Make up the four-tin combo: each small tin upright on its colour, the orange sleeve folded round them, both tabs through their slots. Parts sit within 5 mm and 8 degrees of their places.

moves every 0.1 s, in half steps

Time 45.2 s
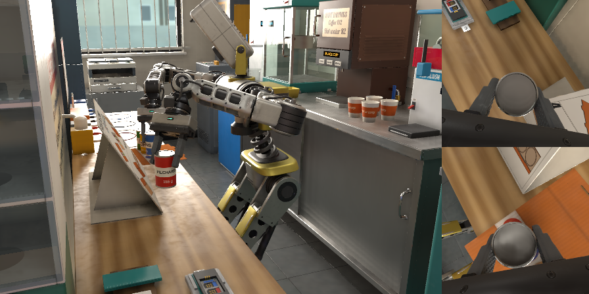C517 R432612637503590457400500494053e432556730 L463589503480584450408500538053e543563520

R478522561502484500500 L495502609502484500500
R488518533500490500500 L483502609502486500500e443474498
R494514511 L479500607500486500500e427472501
R498510500 L476498606500486500500e416474505
R500506500500500500521 L476502604502486500500e413468512
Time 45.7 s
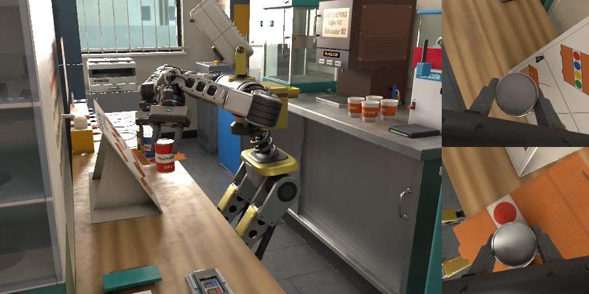C517 R430617643505591458401500488053e435560737 L458589531486585448403500526053e528558520

R500504500 L481500585502488500500e426462517
L487498561500492500500e448464517
L493500532e473480511
L498500511
hold
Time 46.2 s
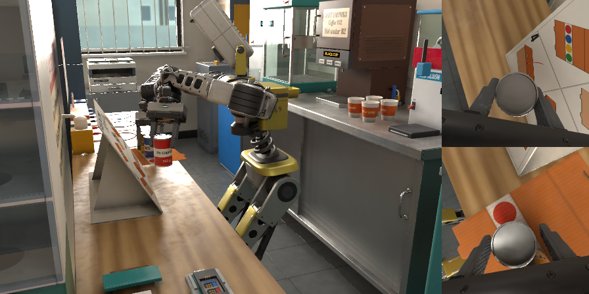C517 R430617643505591458401500488074e435561737 L456589542489585448402500521053e516551523

hold
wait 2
R501466506 L493498532500496500500e474476513
R498432513500502500500 L485498564500492500500e448452528
R486418525502506500500 L479498587500490498500e429432547
R473424533504512499500 L477500598500488498500e424424562
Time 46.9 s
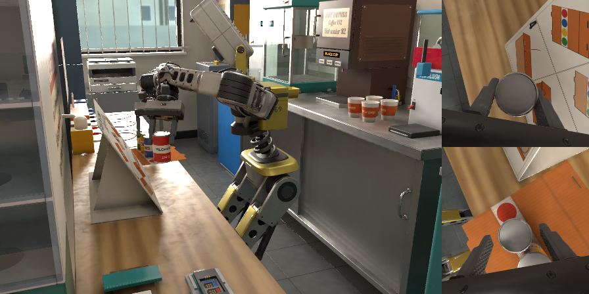C517 R429606646504591458401500490074e437556740 L453589553491585448401500516053e506542529

R457448542506522499500 L476498602500486500500e425420579
R444474551510532498500 L476498604500488502500e433420589
R435488556512536498500 L476498602502488500500e438436594
R431492557510538498500 L478500602502486500500e437464591
R431494559510538498500 L478500602500486500500e436486587
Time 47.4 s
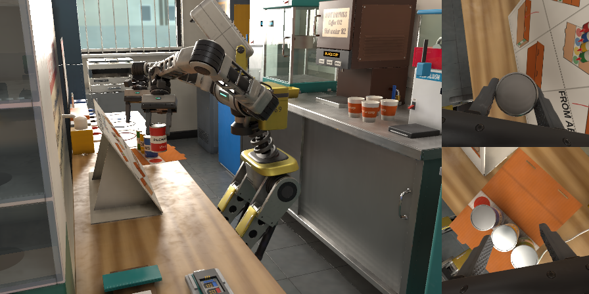C517 R414597659495594466402502518074e442553745 L447589581498585447400500504053e488525552

R433494559512538498500 L476500604500488500500e446484593
R433494557512536498500 L476500602500488500500e455480601
R435494556510536498500 L477504600500488502500e459492599
R446494548508532499500 L478518595500488502500e459512589
R458494538508524499500 L481534589502488500500e460528580
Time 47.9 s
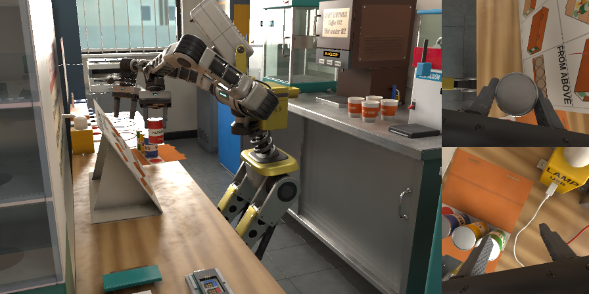C517 R397596674488597477413501549074e443552746 L441591608504585447400500492053e475524578

R477496520 L483548574502488500500e462536572
R493500505502504500500 L485560564500488500500e467542563
L488568557500490500500e470548558
L489568553500490502500e470556548
L492558544500492502500
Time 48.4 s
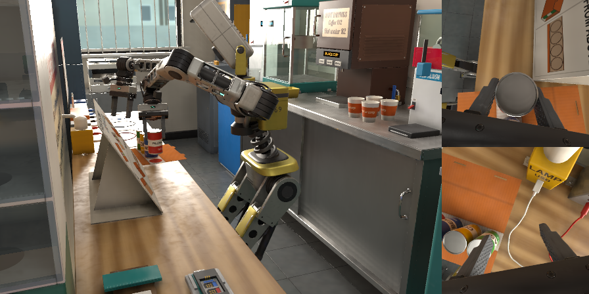C517 R394595677487597480416500554074e442552746 L437607625510585448402500481053e465536595

L492546536500494500500
R500500500 L496532521500496500500
L499520506
L500510498
L500506498500500500521
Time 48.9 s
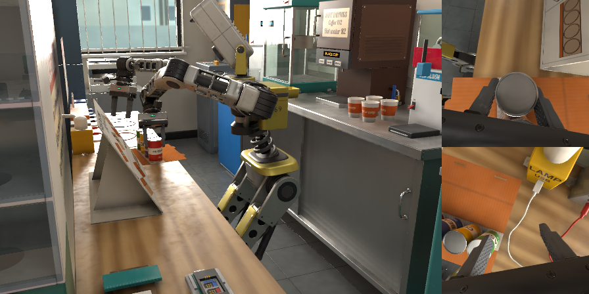C517 R394595676487597480416500554074e442552746 L436615630512585448403500478053e463543600

hold
L500502500
hold
hold
hold
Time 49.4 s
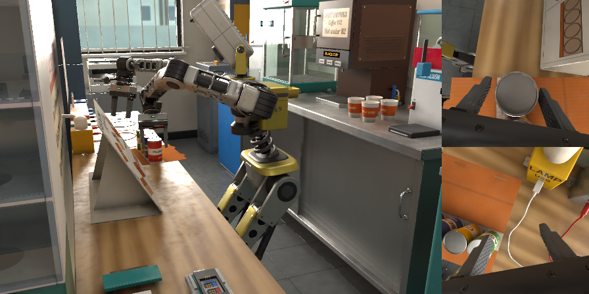C517 R394595676487597480416500554074e442552746 L436616630512585448403500478074e463543600

R494512477502508500470 L499466506
R485526450506516497500 L499434514502502500500
R479536431508520497500 L504428524504512501500
R476538421508524497500 L514444534509526503460e519460503
R475540419507526495500 L525476546517550503460e517462495
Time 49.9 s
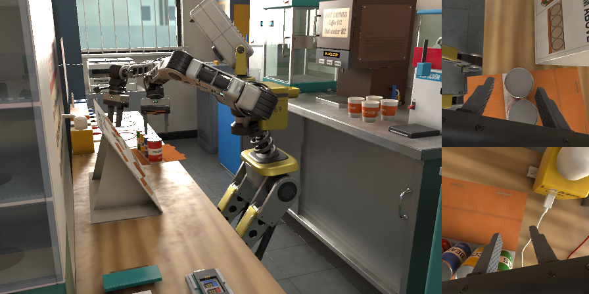C517 R389603661488598487426500567044e434551732 L438602636504587451400499491050e466536601

R475542419509526494500 L532508555523570504460
R475542417509526496500 L537526560525578506479
R477542417508526497500 L540530566525578506500
R477540417508526497500 L543530568525578506500
R478542421508524497500 L543530568525578506500e495508481
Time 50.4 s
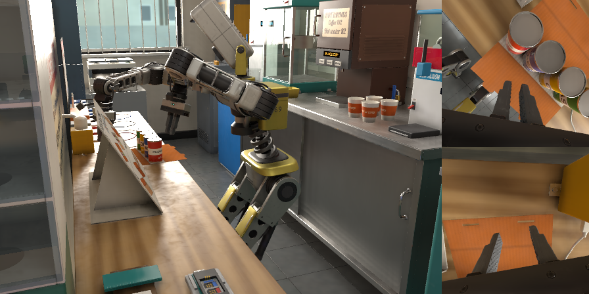C517 R383614639491600498444497583044e426554704 L448609653473595482420489559014e466534595

R480550433508520497500 L542532564527578505500e494514477
R485556450506516497500 L539538558525576504500e490526475
R491556471502510500500 L532550545519556503500
R496548489 L524558532511532502500
R498532500 L516568520506514501500
